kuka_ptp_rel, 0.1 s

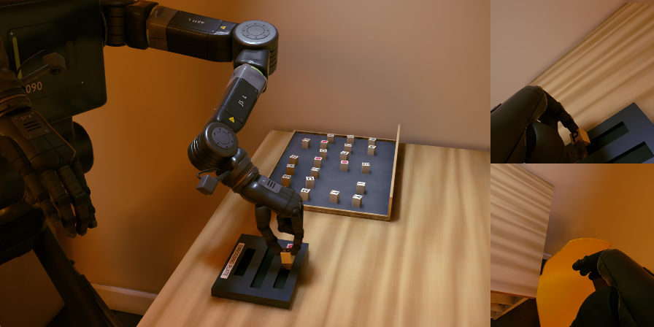R joints 81 68 -66 131 -116 86 -119, 413 -252 244, 0 0 -100, 100 0 0, 96, tips 15 -12 123, 21 106 124, 4 106 125, -13 107 122, -28 104 102. L joints 85 22 -109 93 34 -79 108, 562 95 61, 17 6 -98, -92 -35 -18, 5, tips 15 -33 124, 16 -60 125, 6 -45 63, -11 -42 56, -22 -41 51. Torso joints 307. Base. Camera 1027 -663 619, -54 74 -41, 81 59 0

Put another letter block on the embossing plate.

L: PTP_REL {A1 -0.81, A2 -0.58, A3 -0.37, A4 -0.47, A5 -1.18, A6 -0.67, A7 0.98}
L: GRIP(0.0)
